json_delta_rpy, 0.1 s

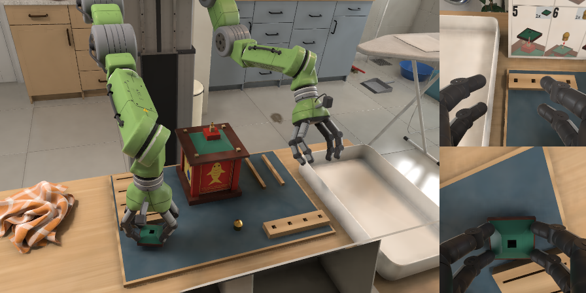R 619 -159 49, 0 0 -100, -34 -94 0, 40, tips 18 -27 146, 18 28 146, -18 29 146, -18 -30 146. L 591 279 163, 71 0 -70, 0 -100 0, 61, tips 18 38 146, 18 -38 146, -18 -39 146, -18 39 146. Base. Camera 1150 -233 679, -75 31 -59, 33 94 8

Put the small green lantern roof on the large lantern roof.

{"right": {"position": {"x": 0.0, "y": 0.2, "z": 0.6}, "grip": 0.20}}
